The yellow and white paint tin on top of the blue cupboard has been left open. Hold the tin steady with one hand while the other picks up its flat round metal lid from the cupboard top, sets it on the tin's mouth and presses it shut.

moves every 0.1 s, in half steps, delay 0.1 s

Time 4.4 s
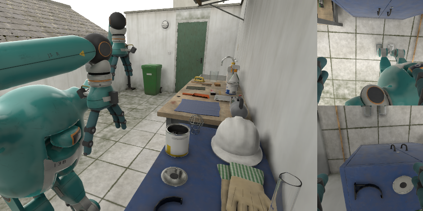C520 R462561356500600500537500593126t500425646i512574647m488574647e412517303 L455534451500600500463500407126t500575645i512426647m488426647e429506515

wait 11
L504500502498496500500
L512500509494492500500
L519500513492488498500
L527500517490484498500
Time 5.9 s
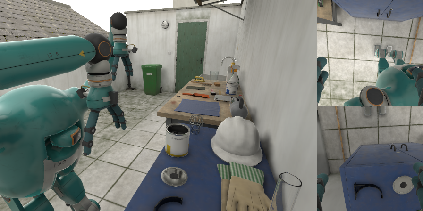C520 R462561355501600500537500593126t500425646i512574647m488574647e412517303 L457533452501600497467497406126t500575645i512426647m488426647e430507516

L535502522486478497500
L541504524482474499500e511534529
L549508526480472499500e515538531
L555512529480468501500e523548531
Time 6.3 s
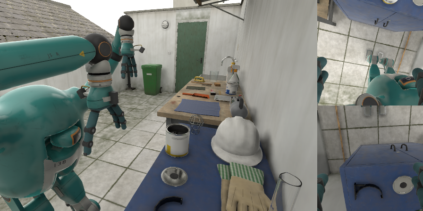C520 R462561356500600500537500593126t500425646i512574647m488574647e412517303 L465534457503599486484486402126t500575645i512426647m488426647e432513522

L561518527480466503500e531556529
L567526523478464505500e537562526
L571532517478462509500e541566522
L576542510477462511500
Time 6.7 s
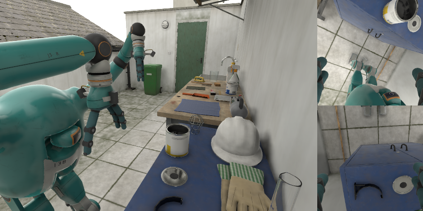C520 R462561356501600500537500593126t500425646i512574647m488574647e412517303 L479538463506595470511470405126t500575645i512426647m488426647e439526528

L578548498479462513500e556574505
L581556484481464517500e560572493
L580560466483466519500e569568477
L577564447487468519500e574570465
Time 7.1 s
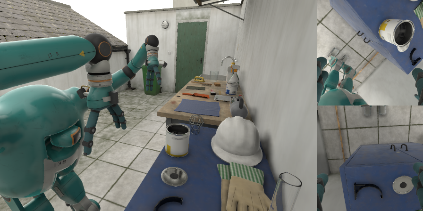C520 R462561356500600500537500593126t500425646i512574647m488574647e412517303 L497550461505590457541459419126t500575645i512426647m488426647e451541529

L571564427491470520500e574560449
L564564409495474522500
L553560390497478522500
L542554378501482522500e570526411
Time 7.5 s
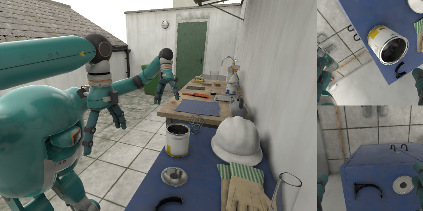C520 R462561356501600500537500593126t500425646i512574647m488574647e412517303 L512564444500588452564463432126t500575645i512426647m488426647e469555518

L528546375507484522500e563510403
L516538379511488521500e555496396
L507530386515490521500e543484398
L501522396519492519500e533472397
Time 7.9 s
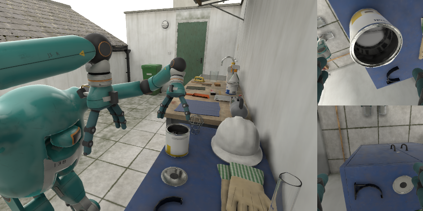C520 R462561356501600500537500593126t500425646i512574647m488574647e412517303 L517574417489589457576479438126t500575645i512426647m488426647e483558496

L496514410521492515500e523464403
L494506420522490511500e512458410
L493500430522490505500e506454412
L495494438524488501500e496448418
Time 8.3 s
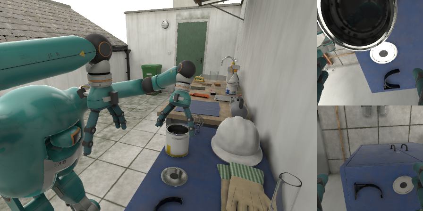C520 R462561356500600500537500593126t500425646i512574647m488574647e412517303 L517577398481594470581498442126t500575645i512426647m488426647e489551474

L497490446524486499500e490450421
L496486454522486495500e485452429
L498484462520486491500e483456437
Re500500500 L499476468517488489500e479454445
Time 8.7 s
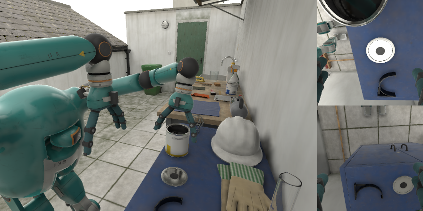C520 R462561355500600500537500593126t500425646i512574647m488574647e412517303 L516575387484598486587507451126t500575645i512426647m488426647e487540456

L501476474515488489500e478460449
L503472478513488489500e476460455
L501476482511488488500e480468463
L501476486508490490500e481474469
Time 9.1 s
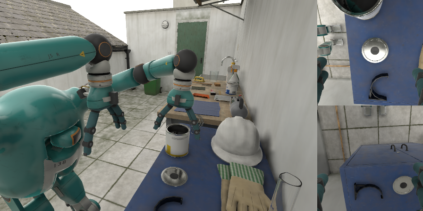C520 R462561355500600500537500593126t500425646i512574647m488574647e412518303 L517569381493600496591505460126t500575645i512426647m488426647e482531445

L502482490506492492500e485482473
L502486494504494494500e489486483
L500490496504496496500
hold
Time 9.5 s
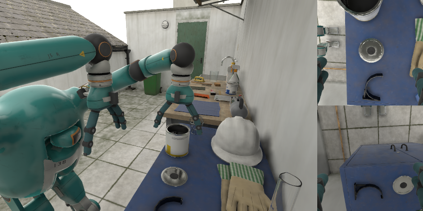C520 R462561355500600500537500593126t500425646i512574647m488574647e412517303 L517566379498600500594502465126t500575645i512426647m488426647e478526439

L500500500500500498500
hold
hold
R502502508506506498500 L500556500t500495500i500505500m500505500
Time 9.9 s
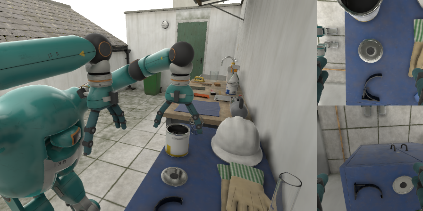C520 R462561356500600500537500593126t500425646i512574647m488574647e412517303 L517565379499600500594501465126t500575645i512426647m488426647e478526439

R503506516512514497500 L500608500t500488500i500512500m500512500
R509512530522528493500 L502620502t500488500i500512500m500512500
R510514543533540487500 L502596500t500490500i500511500m500511500
R510516549539544488500 L498554498t500493500i500509500m500509500
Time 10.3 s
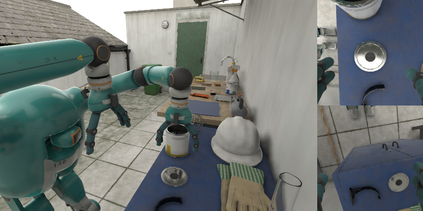C520 R464563361506599512551487585126t500425646i512574647m488574647e411519301 L517586380499600501594501465109t500564646i512438647m488438647e482533444

R510516549539544488500 L498516498t500494500i500504500m500504500
R510516549539544488500e475508477 Lt500495500i500504500m500504500
R510518551539546488500 L502500502t500498501i500506500m500506500
R512520551539546486500 Lt500502500i500502500m500502500
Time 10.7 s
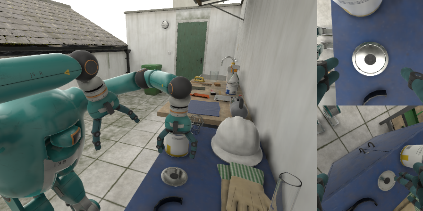C520 R467567373524591535573460555126t500425646i512574647m488574647e407522296 L517590379499600500594501465095t500556646i512444647m488444647e484536445

R514522549537546486500 Lt500500499i500501500m500501500
R514518547537544488500 Lt500485500i500511500m500511500
R512518549537542488500 Lt500498500i500499500m500499500
R510520547535540488500 Lt500501500
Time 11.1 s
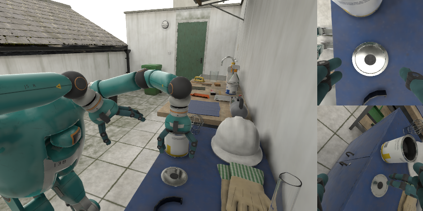C520 R470571384547575546580442515126t500425646i512574647m488574647e404523293 L517590379499600501594501465083t500551646i512451647m488451647e484536445

R510518545535538490500e536530510 Lt500506499
R512518545535540490500e562568507
R518520547537544488500e579580520
R520518551539546486500
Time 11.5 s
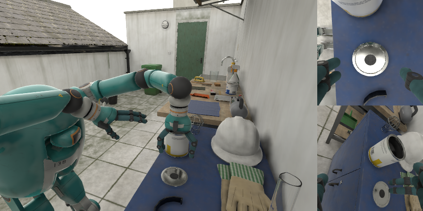C520 R473575394566559546573436477126t500425646i512574647m488574647e412530295 L517590379499600500594501465092t500555646i512446647m488446647e484536445

R520520553541546486500
R522518553541546486500
R522520551541546486500
R522520549539546486500e573610612
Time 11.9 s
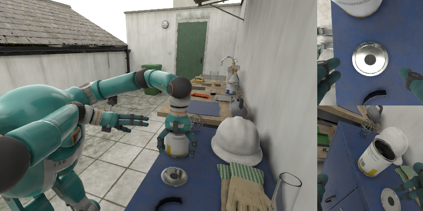C520 R478579405585539535552443436126t500425646i512574647m488574647e431547308 L517590379499600501594501465092t500555645i512446647m488446647e484536445

R524520549539546486500e555638619
R528522547539546486500e530648622
R530526545539546488500e506642622
R532526542539546488500e484628619
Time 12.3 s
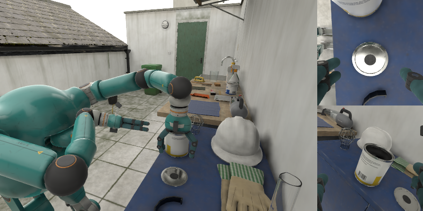C520 R484584416597522512520463409126t500425646i512574647m488574647e443575333 L517590379499600501594501465092t500555645i512446647m488446647e484536445

R534526538537546486500e469612615
R537524530535544486500e461592604
R539522520531538487500e460570586
R534518510524528491500e465548564
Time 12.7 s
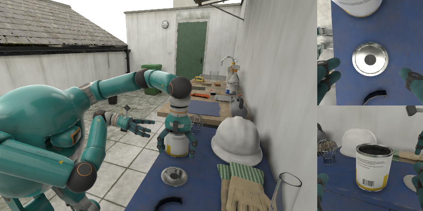C520 R491589422598514483485489402126t500425646i512574647m488574647e438600358 L517590379499600501594501465092t500555645i512446647m488446647e484536445

R522512503516518493500e476528539
R510506498508510496500e487514519
R504500498e496506506
hold
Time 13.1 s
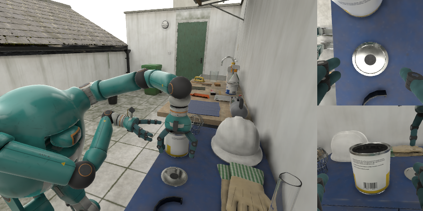C520 R495591423595512472472500404126t500425646i512574647m488574647e432607369 L517590379499600500594501465092t500555645i512446647m488446647e484536445

R500500500
hold
R506500498t500502501i500499501m500499501 L500504498
R516502497500502500500t500507503i500495502m500495502e496504504 L498512496500502500500
R534504494500506500500t500502501i500498501m500498501e489510512 L496528490500506500500
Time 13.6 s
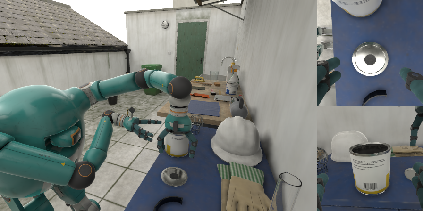C520 R496591422595512473473500404126t500425646i512574647m488574647e432608368 L517591379499600500594501465092t500555645i512446647m488446647e484536445

R555506489500508500500t500507502i500494502m500494502e485514521 L497546486500512500500
R567506483500508500500t500512503i500491503m500491503e491506520 L497556486500514500500
R569508481500508500500t500514504i500489503m500489503e503490512 L497556488500512500500
R565508481500508498500t500498497i500498498m500498498 L496548494500510500500
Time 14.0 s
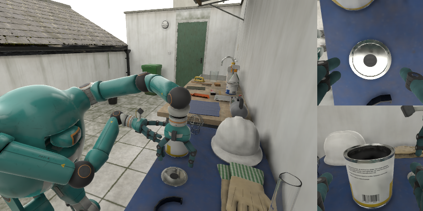C520 R507592420594512468467500405118t500433648i512568649m488568649e430609372 L516600377499600501591501458092t500555645i512446647m488446647e485541443

R557508481500508500500i500505496m500505496 L498538496500508500500
R545506484500506500500t500493495i500505496m500506496 L500526498500506500500
R529502489t500500498i500500498m500500498 L500516498500504500500
R514502495t500504500i500498500m500498500 L500510500
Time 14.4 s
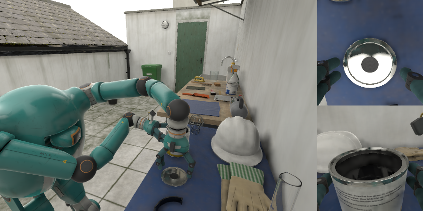C520 R519594416592512462462500408117t500433646i512566647m488567647e432605374 L516608376499600501588501453092t500555645i512446647m488446647e485545442

Rt500511502i500492502m500492502
Rt500501500i500499500m500499500
Rt500501499i500497499m500497499
R500500500500502500500t500495499i500492499m500491499
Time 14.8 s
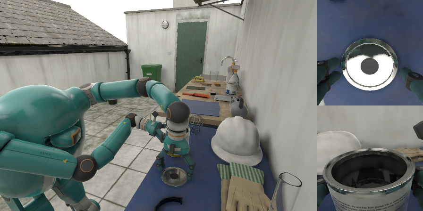C520 R521594415592512462462500408105t500439647i512562648m488562648e432605374 L516609376499600501588501452092t500555645i512446647m488446647e486546442

Ri500490499m500490499
Rt500502500i500499500m500499500
Rt500509501i500498501m500498501
Rt500516502i500495502m500495502
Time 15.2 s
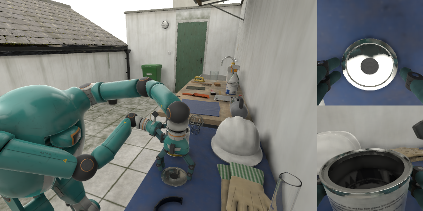C520 R521594415591512461461500408103t500436646i512555646m488556646e432605375 L516609376499600501588501452092t500555645i512446647m488446647e486546442

Rt500518502i500490502m500490502
Ri500490501
Rt500518500i500487500m500487500
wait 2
Ri500488501
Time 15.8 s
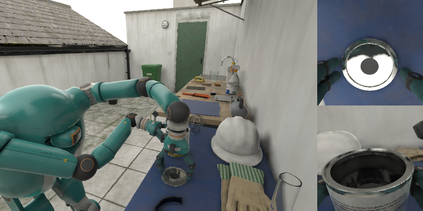C520 R521594415591512461461500408099t500440646i512556647m488556647e432605375 L516609376499600501588501452092t500555645i512446647m488446647e486546442

L498504500
L500508500
L500510500
L500512498
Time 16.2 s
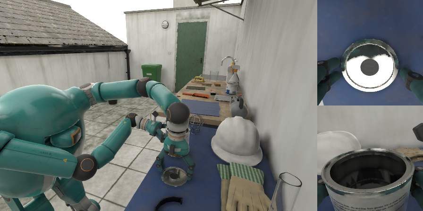C520 R521594415591512461461500408099t500440645i512556647m488556647e432605375 L516610376499600501588501452092t500555645i512446647m488446647e486546442

L500512498
L500510500
L500500500
hold
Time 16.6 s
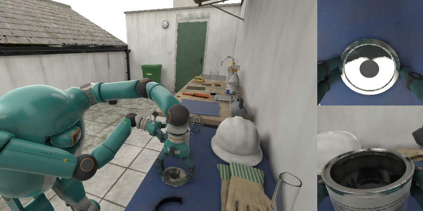C520 R521594415591512461461500408099t500440645i512556647m488556647e432605375 L516612376499600501588501452093t500555645i512446647m488446647e486547442

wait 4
Lt500497501i500503500m500504500
L500502500t500497500i500511498m500511498
L500504500t500493500i500502500m500502500
L500506500t500492500i500502501m500502501
Lt500491500
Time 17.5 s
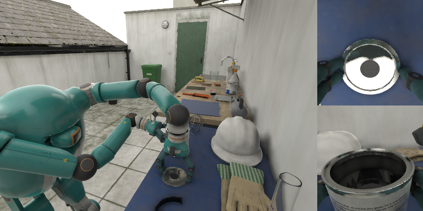C520 R521594415591512461461500408099t500440645i512556647m488556647e432605375 L516612376499600501588501452087t500554645i512451646m488450646e486547442

L498508500t500490500i500504500m500505500
Lt500491500i500505500m500506500
Lt500492500i500505500m500506500
Lt500491500i500506500m500507500
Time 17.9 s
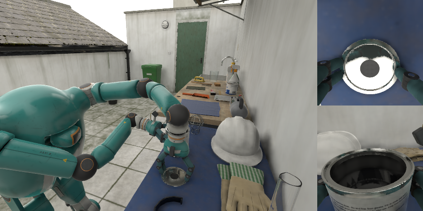C520 R521594415591512461461500408099t500440645i512556647m488556647e432605375 L516612376499600501588501452080t500547645i512451647m488450646e486547442

Lt500490500i500508500m500508500
Lt500489499m500509500
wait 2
L500502500t500488499i500509500m500510500
L500496500500502500500
L500486500500504500500
L500470500500510500500
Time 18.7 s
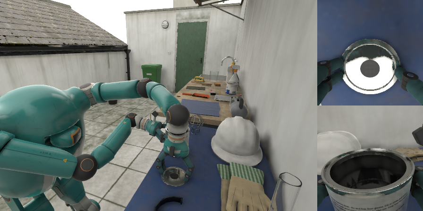C520 R521594415591512461461500408099t500440645i512556647m488557647e432605375 L516612376499600501587501452079t500547645i512451647m488450646e486547442

L500448502500518500500
L502426506500526500500
L501408516500534502500
L503400526500538502500
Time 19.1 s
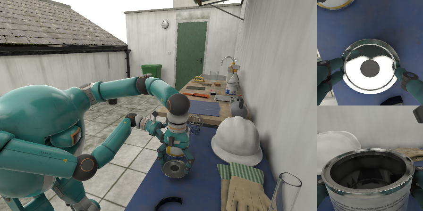C520 R521594415591512461461500408099t500440645i512556647m488557647e432605375 L516601376500600501580501440079t500547645i512451647m488450646e485542443

L504400540500538500500
L505408554502540500500
L509426572502540502500
L512444589500540502500
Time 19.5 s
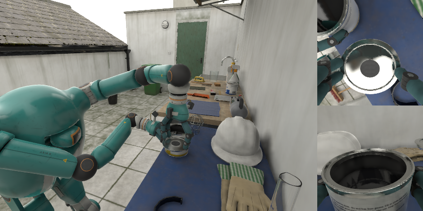C520 R521594415591512461461500408099t500440645i512556647m488557647e432605375 L517579385500600501559501420079t500547645i512451647m488450646e483532449

L513474601500538500500
L511498601502538500500
L510524585502534502500
L507538560500528502500
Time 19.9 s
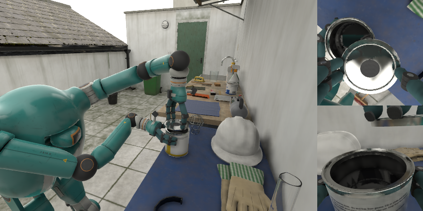C520 R521594415591512461461500408099t500440645i512556647m488557647e432605375 L519572406500600501533501406079t500547645i512451647m488450646e484530468

L506538534500520502500e498512538
L503526512500512500500
L500514502
hold
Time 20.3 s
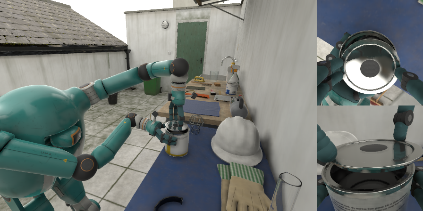C520 R521594415591512461461500408099t500440645i512556647m488557647e432605375 L521579415500600501517501401079t500547645i512451647m488450646e484533477

hold
hold
hold
L504502500
L508504504
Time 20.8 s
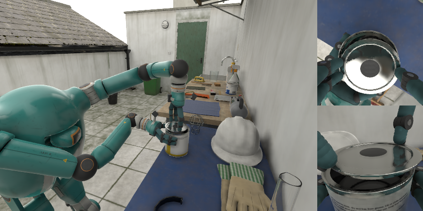C520 R521594415591512461461500408099t500440645i512556647m488557647e432605375 L521580415500600501517501401079t500547645i512451647m488450646e484534478

L510506506
L508506504
L504508502
L500510500
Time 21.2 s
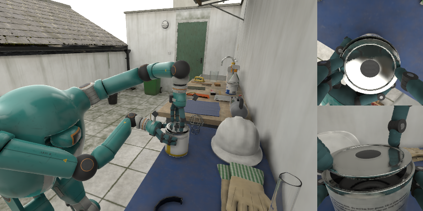C520 R521594415591512461461500408099t500440645i512556647m488557647e432605375 L522581416500600501517501401079t500547645i512451647m488450646e484534478

L500512500
L500512500
L500516500
L502522498
